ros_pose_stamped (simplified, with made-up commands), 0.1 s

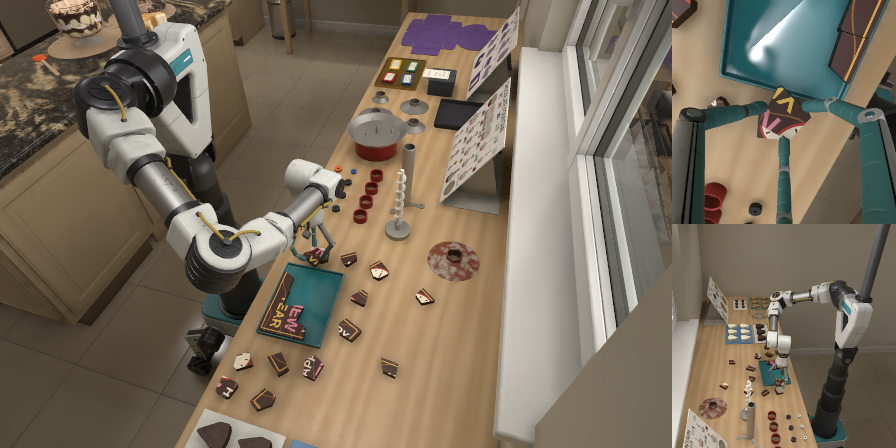R 352 -39 52, 0 0 -100, -98 22 0, 49, tips 0 -30 199, 27 16 199, -27 16 200. Base. Camera 703 -762 1002, -25 65 -72, 95 31 -5
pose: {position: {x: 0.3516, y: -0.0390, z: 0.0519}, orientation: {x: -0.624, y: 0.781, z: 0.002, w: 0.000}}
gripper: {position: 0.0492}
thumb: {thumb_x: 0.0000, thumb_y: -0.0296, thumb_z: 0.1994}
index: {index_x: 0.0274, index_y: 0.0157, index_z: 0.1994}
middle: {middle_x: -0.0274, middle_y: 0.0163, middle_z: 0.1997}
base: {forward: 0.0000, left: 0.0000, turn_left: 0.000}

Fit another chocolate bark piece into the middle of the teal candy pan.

pose: {position: {x: 0.3497, y: -0.0997, z: 0.0504}, orientation: {x: -0.425, y: 0.905, z: 0.001, w: 0.000}}
gripper: {position: 0.0345}
thumb: {thumb_x: 0.0000, thumb_y: -0.0248, thumb_z: 0.1982}
index: {index_x: 0.0205, index_y: 0.0116, index_z: 0.1977}
middle: {middle_x: -0.0198, middle_y: 0.0117, middle_z: 0.1979}
base: {forward: 0.0000, left: 0.0002, turn_left: 0.000}
